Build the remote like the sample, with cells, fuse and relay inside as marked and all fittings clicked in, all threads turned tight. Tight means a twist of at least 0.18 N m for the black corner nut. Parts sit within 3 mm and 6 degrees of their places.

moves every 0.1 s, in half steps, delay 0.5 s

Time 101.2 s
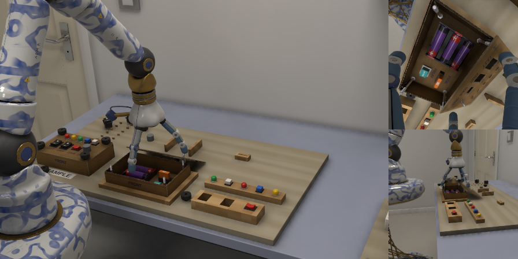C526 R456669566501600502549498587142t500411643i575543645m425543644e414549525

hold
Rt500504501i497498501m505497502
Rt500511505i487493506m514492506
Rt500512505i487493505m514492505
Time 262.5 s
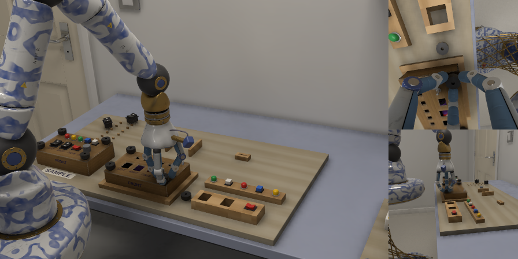C526 R465672539500600500407500464023t500482647i516509647m481511647e421547511

R500500500500546500500
R500500500500588500500m515490492
R500500500500608500500t500512495i486492492
R500500500500610500500t500513494i484491490m517488490
R501500502500610500500t500515493i482490489m519487489
R503500501500610500500i481489488m520486488
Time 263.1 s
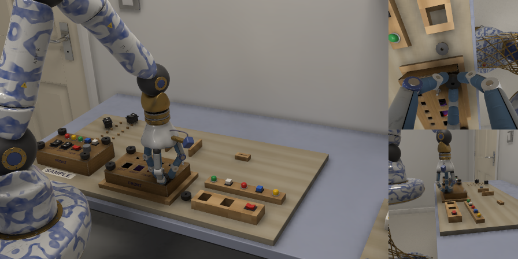C526 R465672539500600500406500466019t500483646i514508646m483510647e421547511

R502500499500612500500
R500500500500612500500
R502500499500610500500
R502500499500610500500e490504524
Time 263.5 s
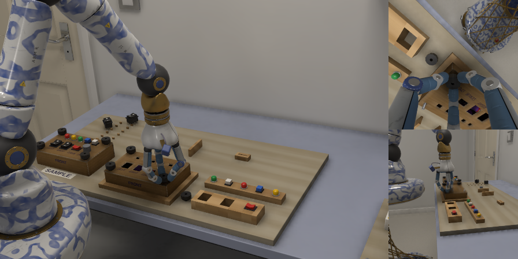C526 R465672539500600500404500529019t500483646i514508646m483510647e420547514

R502500499500612500500
R502500499500610500500
R501500497500610500500i479489487m518486488
R501500497500612500500
